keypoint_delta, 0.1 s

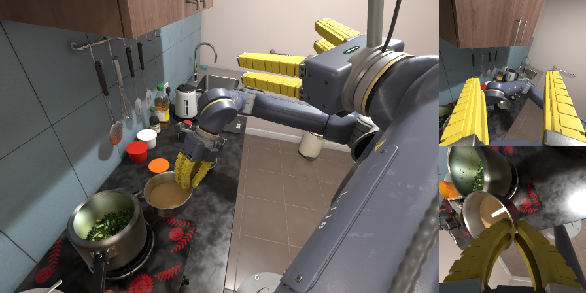R -53 465 389, -31 91 -29, 67 42 61, 2. L 108 78 355, -37 7 93, 86 -35 37, 110. Camera 782, 6 63 78, 100 -10 0

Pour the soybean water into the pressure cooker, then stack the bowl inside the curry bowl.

R455489469496500505490497498 L500500500504499501496502498
